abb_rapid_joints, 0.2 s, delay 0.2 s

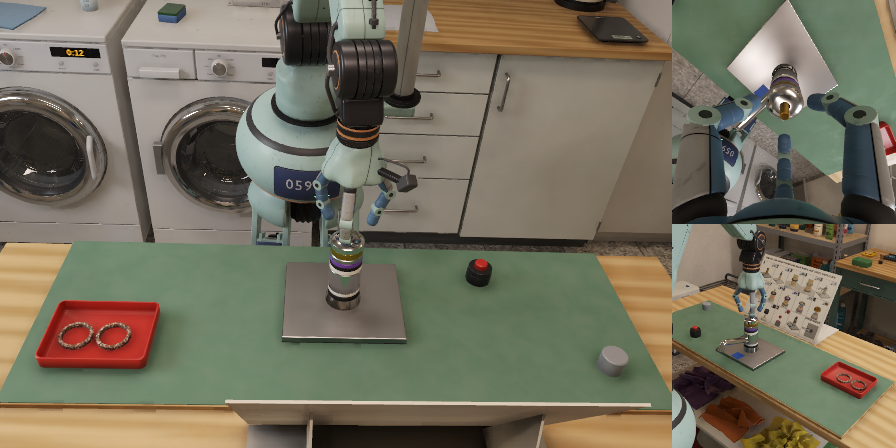R joints -9 15 109 -2 49 80, 433 65 187, -1 -1 -100, 34 -94 1, 60, tips 0 -38 147, 33 19 147, -33 19 147. Torso joints 280. Base. Camera 1176 -7 764, -79 5 -62, 3 100 5
MoveAbsJ [-8.6,15.0,108.6,-2.0,49.3,80.0], vmax, fine, tool0;
g_MoveTo 60.5;
Set_thumb [0.0,-38.1,146.8];
Set_index [33.4,18.9,146.7];
Set_middle [-32.9,19.5,146.5];
Set_torso [280.0];
Set_base [0.0,0.0,0.0];

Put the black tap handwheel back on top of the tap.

MoveAbsJ [-11.6,12.7,106.9,-2.5,53.6,71.3], vmax, fine, tool0;
g_MoveTo 60.0;
Set_thumb [0.0,-38.0,146.8];
Set_index [33.1,18.8,146.6];
Set_base [-0.1,0.0,0.0];
